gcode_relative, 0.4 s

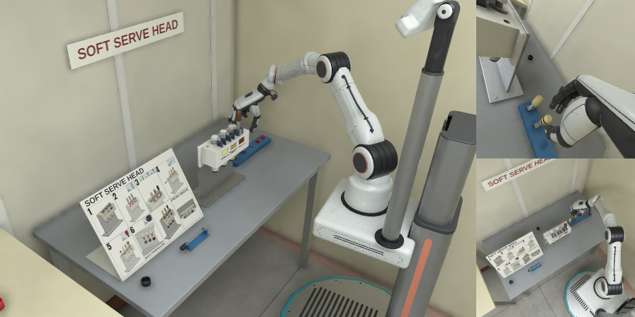R 707 -286 155, 0 0 -100, 87 50 0, 39, tips 21 36 176, 34 97 178, 9 96 178, -14 57 93, -31 56 84. Base. Camera -150 1302 1128, 41 -74 -53, -87 -50 1

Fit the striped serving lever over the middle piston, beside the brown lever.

G91 G1 X2.1 Y2.1 Z-35.1 A0.1 B0.2 C0.0 S40.2
